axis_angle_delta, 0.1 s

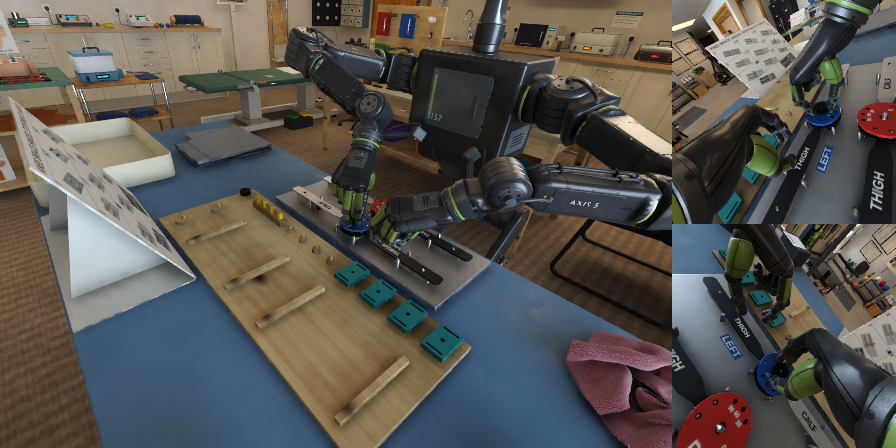R 453 28 62, 1 0 -100, 90 44 1, 18, tips 18 29 124, 24 62 125, 5 62 125, -10 43 56, -22 42 51. L 470 137 70, 0 -35 -94, -71 66 -24, 25, tips 15 -27 124, 24 -67 125, 6 -67 125, -10 -40 66, -21 -39 60. Base. Camera 906 456 440, -57 -62 -55, -76 65 4

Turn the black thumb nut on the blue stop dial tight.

right position: -0.1 0.0 0.0; rotation: -0.12 0.67 -0.74 0.1; gripper: 0.5; thumb: 0.1 0.0 0.0; index: 0.0 -0.1 0.0; middle: 0.0 -0.1 0.0; ring: 0.0 0.0 0.0; little: 0.1 -0.1 0.0
left position: 0.0 0.0 0.0; thumb: 0.0 0.0 0.0; index: 0.0 0.0 -0.1; middle: 0.0 0.0 0.0; ring: 0.0 0.1 0.0; little: 0.1 0.0 0.0
base: 0.0 0.0 0.0
